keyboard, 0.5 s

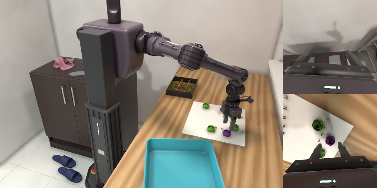R 435 735 993, 0 100 1, 15 1 -99, 54. L -175 575 1886, 22 66 72, 88 18 -44, 110. Base. Camera 809, -1 48 88, 100 2 0

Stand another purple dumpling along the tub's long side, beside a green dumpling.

R> d1 f7 s2
